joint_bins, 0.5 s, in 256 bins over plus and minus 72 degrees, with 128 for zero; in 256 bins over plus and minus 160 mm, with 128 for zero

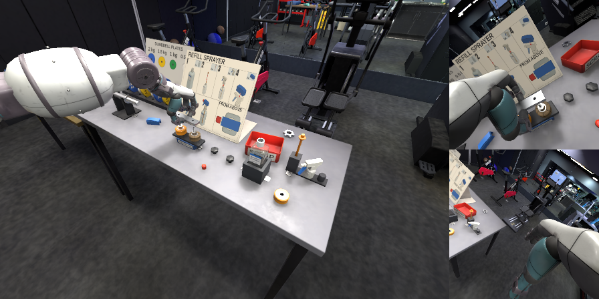R joints 80 105 -16 126 -79 80 -148, 479 -459 1271, 0 1 -100, 100 -1 0, 119, tips 21 -14 152, 30 130 154, 6 130 155. L joints 113 64 -86 103 73 -55 25, 788 325 963, 0 0 -100, -95 32 0, 9, tips 24 -37 133, 27 -76 135, 9 -56 78. Torso joints 413. Base. Head 15 42. Camera 225 22 1371, 72 19 -67, 26 -97 0

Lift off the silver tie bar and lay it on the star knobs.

128 128 127 128 128 128 128 255 128 128 128 128 128 128 128 128 128 131 119 129 141 120 119 145 0 128 128 128 128 128 128 128 128 128 129 128 128 128 128 128
